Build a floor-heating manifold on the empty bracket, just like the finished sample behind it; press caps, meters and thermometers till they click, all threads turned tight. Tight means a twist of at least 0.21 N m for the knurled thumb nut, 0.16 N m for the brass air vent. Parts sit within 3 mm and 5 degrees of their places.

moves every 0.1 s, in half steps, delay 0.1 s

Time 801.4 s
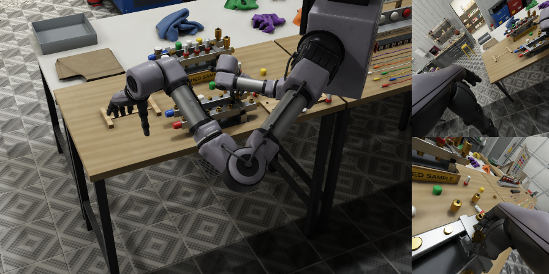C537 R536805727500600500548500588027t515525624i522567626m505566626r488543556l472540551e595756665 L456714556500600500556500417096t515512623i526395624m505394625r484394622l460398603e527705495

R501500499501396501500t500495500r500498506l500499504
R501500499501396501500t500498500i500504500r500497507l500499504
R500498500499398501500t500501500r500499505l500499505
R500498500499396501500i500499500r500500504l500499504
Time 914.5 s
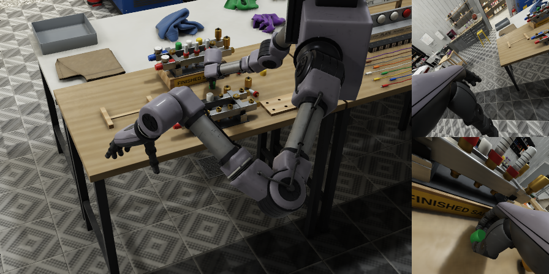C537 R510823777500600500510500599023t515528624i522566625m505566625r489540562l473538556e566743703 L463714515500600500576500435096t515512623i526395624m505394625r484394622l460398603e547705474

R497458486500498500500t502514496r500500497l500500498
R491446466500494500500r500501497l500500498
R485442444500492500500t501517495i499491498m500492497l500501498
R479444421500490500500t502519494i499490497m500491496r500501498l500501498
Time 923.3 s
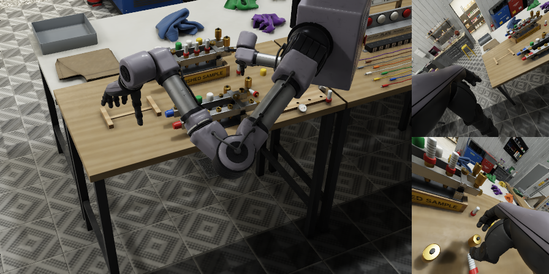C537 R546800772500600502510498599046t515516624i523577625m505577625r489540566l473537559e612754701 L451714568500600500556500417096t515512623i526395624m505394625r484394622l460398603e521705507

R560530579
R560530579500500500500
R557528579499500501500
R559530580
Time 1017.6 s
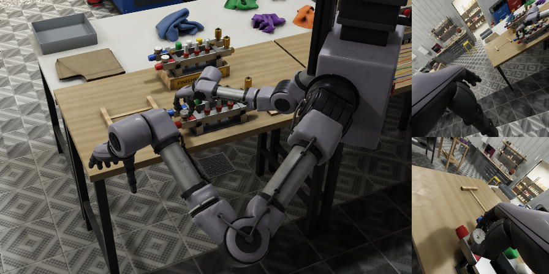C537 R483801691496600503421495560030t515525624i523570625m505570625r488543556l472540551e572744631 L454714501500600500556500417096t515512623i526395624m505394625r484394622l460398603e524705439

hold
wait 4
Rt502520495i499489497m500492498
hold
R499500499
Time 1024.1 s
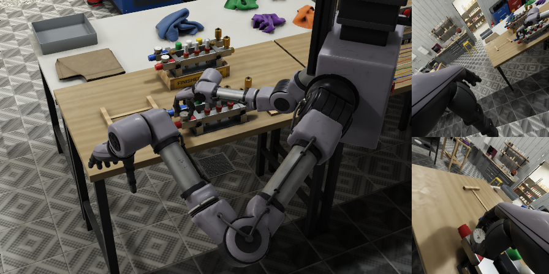C537 R483804691496600502419495558029t515525624i522569625m505569625r488543556l472540551e571744632 L454714501500600500556500417096t515512623i526395624m505394625r484394622l460398603e524705439

R510528496
R510528496t505539483m500481492
R501502499500500500500
hold
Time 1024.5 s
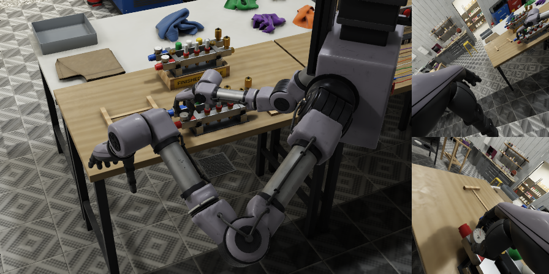C537 R482805691495600502419495558029t515525624i522569625m505569625r488543556l472540551e571744632 L454714501500600500556500417096t515512623i526395624m505394625r484394622l460398603e524705439

hold
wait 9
R501500499
R501496499
hold
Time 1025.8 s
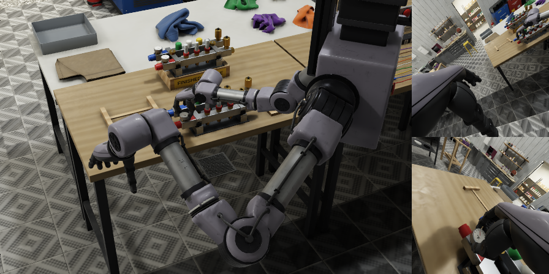C537 R483804691495600502419495558029t515525624i522569625m505569625r488543556l472540551e571744632 L454714501500600500556500417096t515512623i526395624m505394625r484394622l460398603e524705439

hold
hold
hold
hold
R500496500
R500494500
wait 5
R500496500t502521494i499489497m500489496
Rt499500500i500499500m500499500
Rt500499500i500501500m500501500
hold
Rt500500499i500501500m500500499
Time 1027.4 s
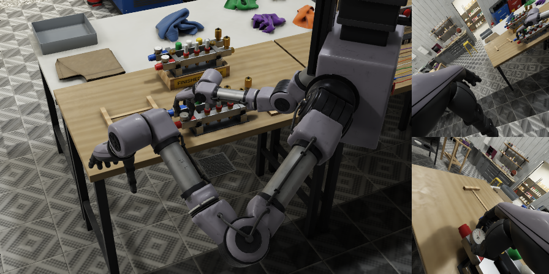C537 R483804691495600502419495558033t514523624i523572626m505572626r488543556l472540551e571744632 L454714501500600500556500417096t515512623i526395624m505394625r484394622l460398603e524705439

Rm500500499
R500496500t500496500i500504500m500504500
R500492500t501491500i501507499m500509500r500498505l500499504
R500480500r500499505l501497505
R501468499t500496501i500503500m500503500r500499505l501498506
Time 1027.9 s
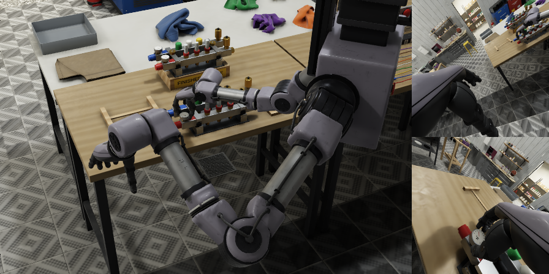C537 R483803691495600502419495558042t515519624i523576626m505576625r488542557l472540552e572744632 L454714501500600500556500417096t515512623i526395624m505394625r484394622l460398603e524705439

R500452500i500499500m500499500r500499505l500499505
R501444501i500499500m500498500r500499505
R500440500t500501500i500499500l500500502
R500446500m500499500
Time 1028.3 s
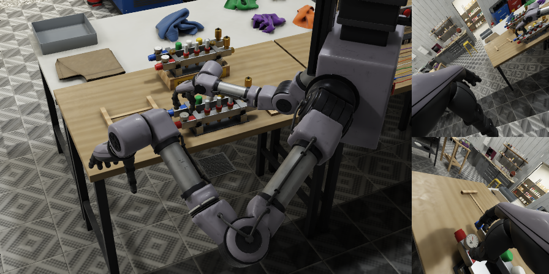C537 R483794691495600502419495558048t515515625i523578625m505579625r489540564l473538559e573745632 L454714501500600500556500417096t515512623i526395624m505394625r484394622l460398603e524705439

R500462500
R499478501
R500492500
hold
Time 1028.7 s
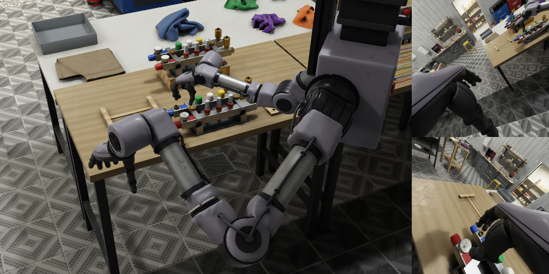C537 R483785691495600502419495558047t515516625i523578625m505578625r489540566l473538559e573745632 L454714501500600500556500417096t515512623i526395624m505394625r484394622l460398603e524705439

hold
hold
B500494494
B500483484
B500470471
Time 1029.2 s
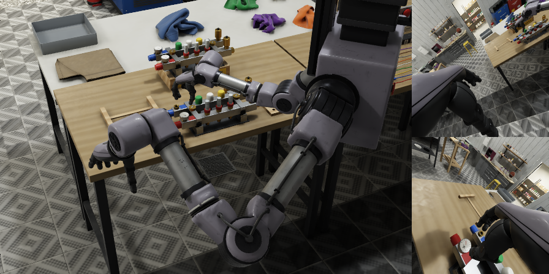C537 R483785691495600502419495559047t515516625i523578625m505578625r489540566l473538559e574745633 L454714501500600500556500417096t515512623i526395624m505394625r484394622l460398603e524705440

B499459460
B499450452
B498442444
B498437439
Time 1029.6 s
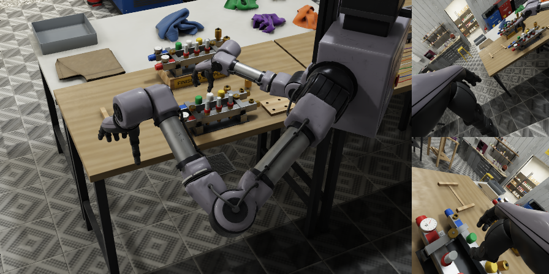C537 R505785718495600502426495567047t515516625i523578625m505578625r489540566l473538559e589745650 L455714532500600500546500411096t515512623i526395624m505394625r484394622l460398603e518705464

B497433435
B497433435
B498436438
B498441442
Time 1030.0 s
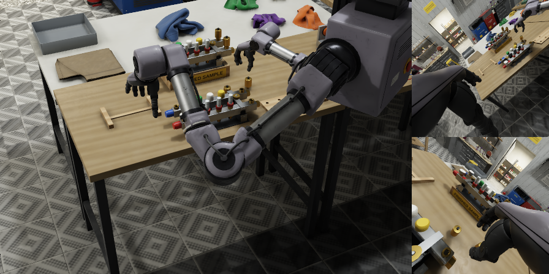C537 R550785759496600503440495580047t515516625i523578625m505578625r489540566l473538559e620745676 L466714586501600500529500404096t515512623i526395624m505394625r484394622l460398603e515706506

B498446446
B499455455
B500464465
B500475476
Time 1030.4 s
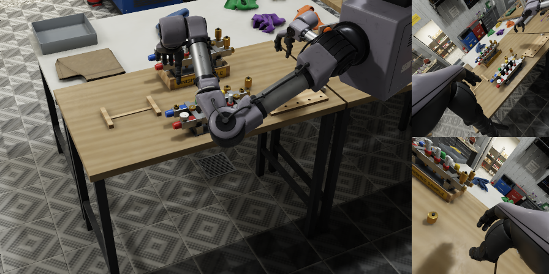C537 R593785785496600504453495588047t515516625i523578625m505578625r489540566l473538559e648745693 L483714627501600500514500401096t515512623i526395624m505394625r484394622l460398603e519706541

B500488488
hold
hold
hold
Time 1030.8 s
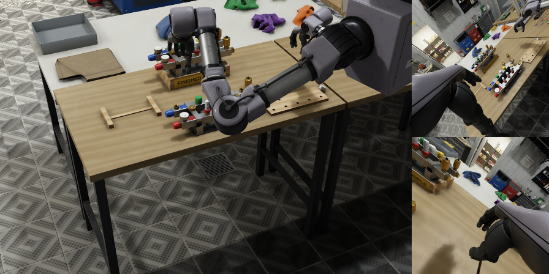C537 R606785791496600504457495590047t515516625i523578625m505578625r489540566l473538559e657745697 L489714639500600500509500400096t515512623i526395624m505394625r484394622l460398603e521705551

hold
hold
hold
R507506496497500503500t500497500i500502500m500502500
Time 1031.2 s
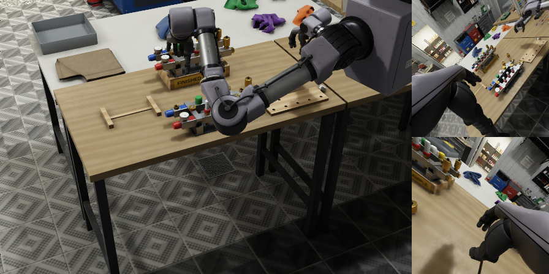C537 R605785791497600504457495590047t515516625i523578625m505578625r489540566l473538559e657745696 L488714638500600500509500400096t515512623i526395624m505394625r484394622l460398603e521705551

R517514489496500507500t500496500i500503500m500503500
R538530478490498516500i500503500m500503500
R556544468486498526500
R575558458482498533500
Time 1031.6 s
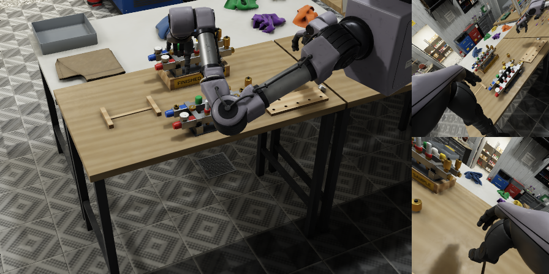C537 R610789788489599499457496590053t515513625i524581625m505581625r489540566l473538559e662747695 L488714638500600500509500400096t515512623i526395624m505394625r484394622l460398603e521705551

R582566451478498537500
R583566450476496538500
R579566454478496537500
R570562460480498531500
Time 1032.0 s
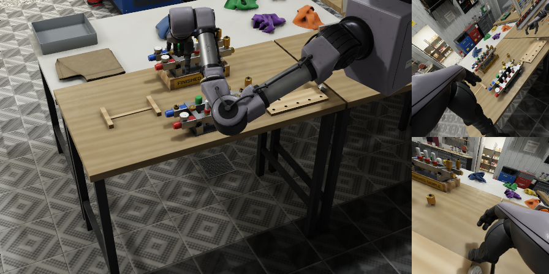C537 R626803777464592484455498589054t515512625i524581625m505581625r489540566l473538559e688750691 L489714638501600500509500400096t515512623i526395624m505394625r484394622l460398603e521705551

R555554467483500526500
R535538481489500517500
R517522491
R504508499
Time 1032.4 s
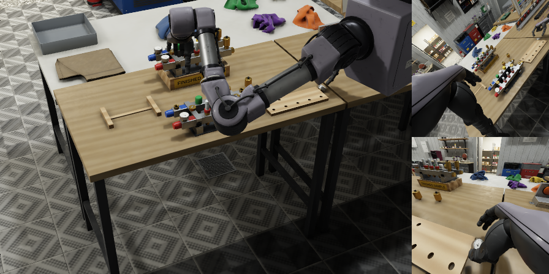C537 R635812771451583475455500589054t515512625i524581625m505581625r489540566l473538559e701748690 L489714638500600500509500400096t515512623i526395624m505394625r484394622l460398603e521705551

R501504499499500501500
hold
hold
hold
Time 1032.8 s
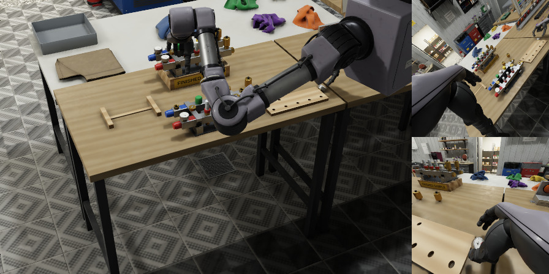C537 R635813771450583475455500589054t515512625i524581625m505581625r489540566l473538559e702747691 L489714638500600500509500400096t515512623i526395624m505394625r484394622l460398603e521705551

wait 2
R500504500501502499500
R500512500501506499500t500502500i500498500m500498500
R500526497501508499500i500499500m500499500
R500538497501506499500t501508499i500497500m500497499r500500499l500500499
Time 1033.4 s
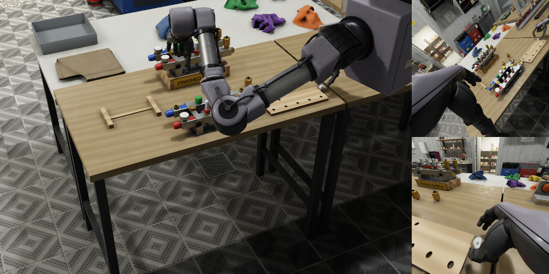C537 R635815771450583477458500591052t515513625i523580625m505580625r489540566l473538559e701748690 L489714638500600500509500400096t515512623i526395624m505394625r484394622l460398603e521705551

R500538500501504499500t500501500i500499500m500499500r500499500l500500501
R500528500t500502500i500499500m500499500l500500501
R500518500t500508499i500495500m500495500r500500499l500500499
R500512500t500503500i500497500m500498500r500500501l500500499
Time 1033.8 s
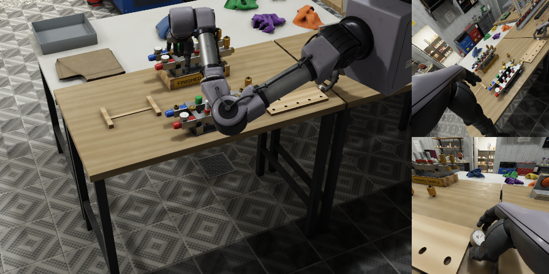C537 R635822771450584478460500592047t515517624i523578625m505579625r489540566l473538560e697749690 L489714638500600500509500400096t515512623i526395624m505394625r484394622l460398603e521705551

Rt500504500i500495500m500496500r500500501
Rt500502500i500495500m500496500r500500501l500500501
Rt500503500
Rt500503500i500495500m500496500
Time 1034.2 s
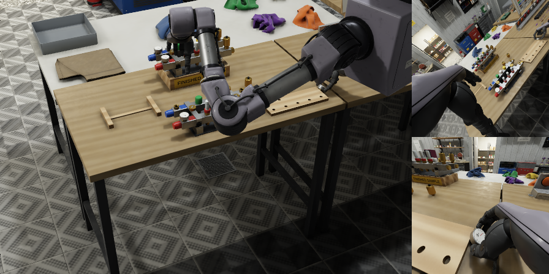C537 R635823771450584478460499592037t515522624i523573625m505574625r489540566l473538559e696749690 L489714638500600500509500400096t515512623i526395624m505394625r484394622l460398603e521705551

Rt500498500i500499500m500496500
Ri500501500m500496500
Rt500506499i500497499m500499499
Rt501516497i499492499m500497499r500500497l500500498
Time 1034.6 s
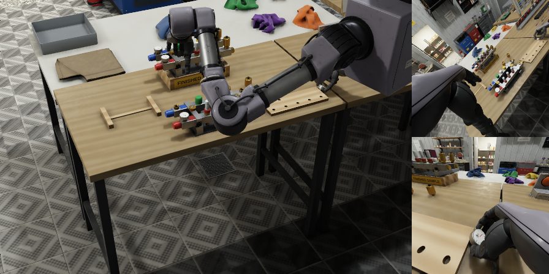C537 R635823771450584478460499592035t515520624i523571625m505569625r489540566l473538560e696749690 L489714638500600500509500400096t515512623i526395624m505394625r484394622l460398603e521705551

Rt501514498i499493499
R500496500t501513497m500495498r500500497l500500497
R499490501t501514497i499492498m500494498r500500497
R493478501500498497500t501515497i499490498m500492498r500500497l500500498
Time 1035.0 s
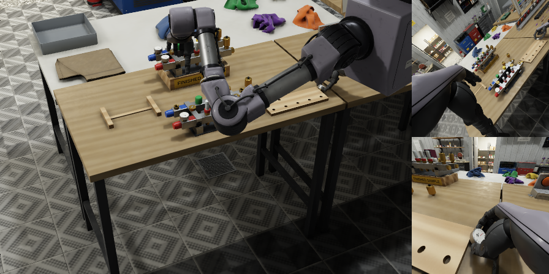C537 R636822771450584478460500592031t515524624i523570626m505570625r489540563l473538557e696749690 L489714638500600500509500400096t515512623i526395624m505394625r484394622l460398603e521705551

R484466502501496496500t501516496r500500497l500500498
R460464503506492489500r500501497l500500498
R435470506510488482500t502518496l500500498
R408480511514484474500t503519495i499490497m500492497r500501498l500501498
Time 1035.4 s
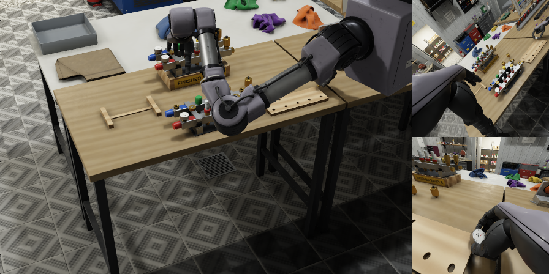C537 R632817771454586478457500590031t514524624i522569626m505570625r489540559l473538555e696750689 L489714638501600500509500400096t515512623i526395624m505394625r484394622l460398603e521705551

R397492511517480469500t503521494i499489497m500491497r500501498l500501498
R393502509518480467500i499488497l500501498
R390506510520478469500r500501499
R393508509521478470500r500501499l500501499
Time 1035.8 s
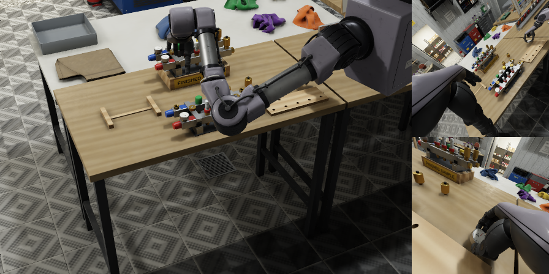C537 R610815774479597485444500583030t515524624i522569625m505570625r488542557l473539552e673751690 L489714638500600500509500400096t515512623i526395624m505394625r484394622l460398603e521705551

R400510508521480473500r500501499
R411516505520482477500
R431520505515486481500
R460518503511492489500
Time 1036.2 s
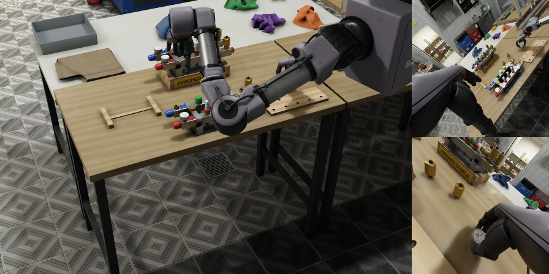C537 R591818776498600497433501574030t515524624i522569625m505570625r488543556l472540551e649743694 L488714638500600500509500400096t515512623i526395624m505394625r484394622l460398603e521705551

R483512500506496494500
hold
hold
hold
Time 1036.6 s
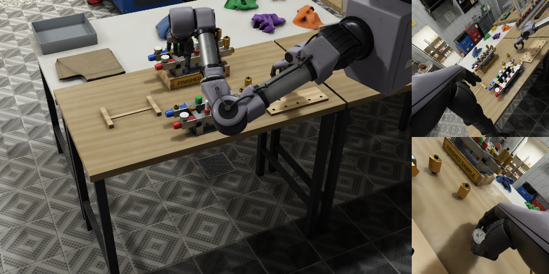C537 R587820776502600500431501572030t515524624i522569625m505570625r488543556l472540551e642738697 L489714638500600500509500400096t515512623i526395624m505394625r484394622l460398603e521705551

hold
R500502500
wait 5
R500502500
R501506501
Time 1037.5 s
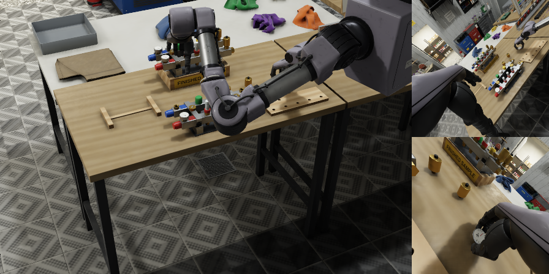C537 R587820776502600500431501572030t515524624i522569625m505570625r488543556l472540551e642738697 L489714638500600500509500400096t515512623i526395624m505394625r484394622l460398603e521705551

R501510501
R500510500
R499510501
R500510500
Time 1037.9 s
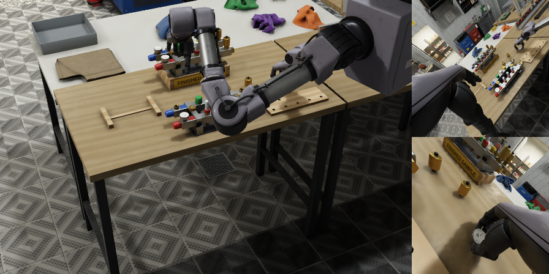C537 R587822776502600500431501572030t515524624i522569625m505570625r488543556l472540551e641737698 L489714638500600500509500400096t515512623i526395624m505394625r484394622l460398603e521705551

R500500500
R501498496
hold
R500500500
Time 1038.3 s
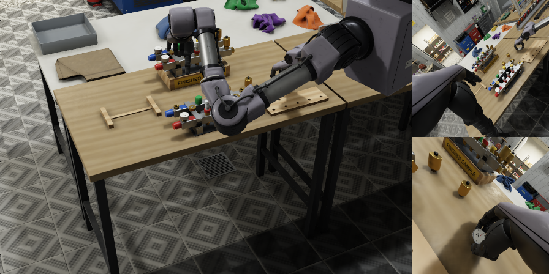C537 R587822776502600500431501572030t515524624i522569625m505569625r488543556l472540551e641737698 L489714638500600500509500400096t515512623i526395624m505394625r484394622l460398603e521705551

hold
hold
Rt502518496i499491498m500493498
R500502500t501507499i500496499m500497499
Rt500499500i500501500m500501500
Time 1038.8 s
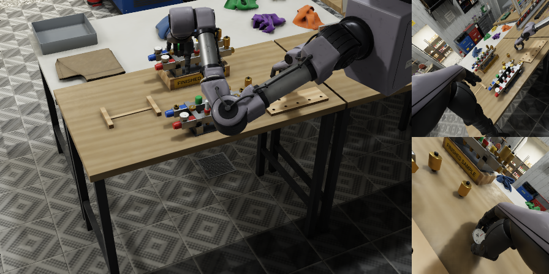C537 R587822776501600500431501572031t515524624i522569625m505569625r488543556l472540551e641737698 L489714638500600500509500400096t515512623i526395624m505394625r484394622l460398603e521705551

hold
Ri500501500m500501500
Rt500500499i500501500m500501500
R500498500t500498500i500503500m500503500
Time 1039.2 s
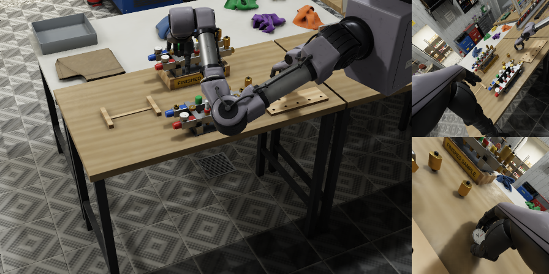C537 R587823776502600500431501572034t515522624i523571626m505571625r488543556l472540551e640737698 L489714638500600500509500400096t515512623i526395624m505394625r484394622l460398603e521705551

R500494500t500494500i501507500m500506500r500499502l500499502
R500488500500502500500t500492500i501508500m500507500r500498506l500499504
R500484500500504500500t500499500i500501500m500501500r500497506l500499505
R500474500500506503500t500499500i500501500m500502500r500499506l500499505
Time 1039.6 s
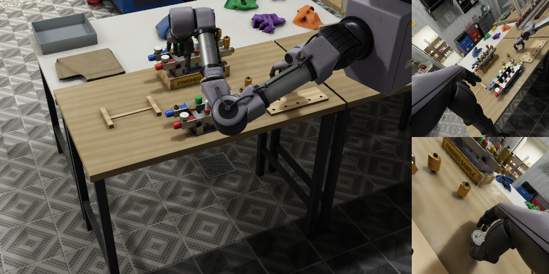C537 R587821776502600500432501573047t515515624i523578626m505577625r488541560l473539554e641738697 L489714638500600500509500400096t515512623i526395624m505394625r484394622l460398603e521705551

R500470500500510503500t500497500i500504500m500504500r500500505l500499504
R501476499499510501500
R499486499500506500500i500503500r500500502
R500492500
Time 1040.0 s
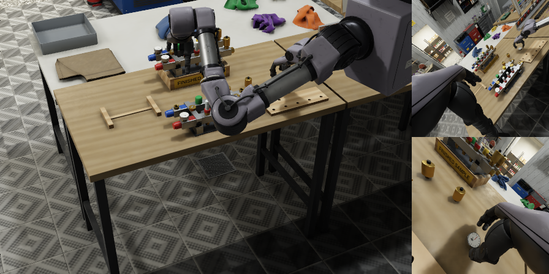C537 R587816776500600500436500577053t515513624i524581626m505581625r489540565l473538559e643741693 L489714638500600500509500400096t515512623i526395624m505394625r484394622l460398603e521705551

hold
R500500500
hold
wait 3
R500504500
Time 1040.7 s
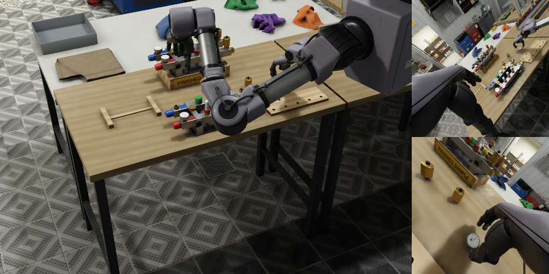C537 R587815776500600500436500577054t515513624i524581626m505581625r489540566l473538559e644741693 L489714638500600500509500400096t515512623i526395624m505394625r484394622l460398603e521705551

R500510500499502501500t500503500i500498500m500499500
R500520500t500502500i500499500
R500528500t501508500i500497500m500497500r500500499
R500526500t500501500i500498500m500499500r500500501
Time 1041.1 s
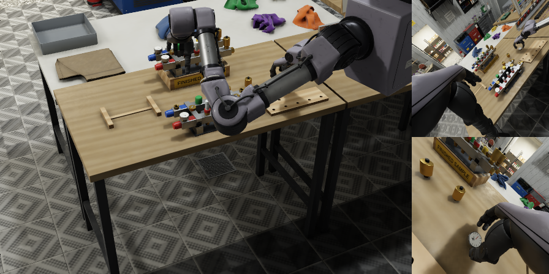C537 R587817776500600500437500578051t515514624i523580626m505580625r489540566l473538559e643741694 L489714638500600500509500400096t515512623i526395624m505394625r484394622l460398603e521705551

R500522500500502500500t500502500i500496500m500496500r500500501
R501514501t500503500i499494500m500495500
R500510500
Rt500504500i499494500m500495500
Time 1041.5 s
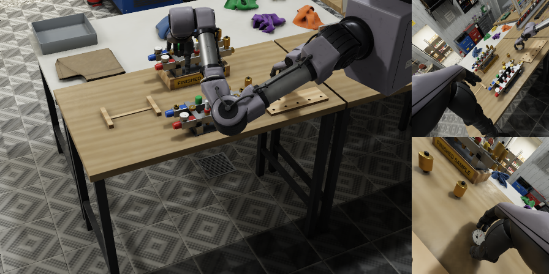C537 R587822776500600500438500578043t515518624i523576626m505576625r489540567l473538559e641738696 L489714638500600500509500400096t515512623i526395624m505394625r484394622l460398603e521705551

Rt500503500i499494500m500495500
Rt500503500i499494499m500495500
Rt500499500m500495500
Ri500499500m500498500
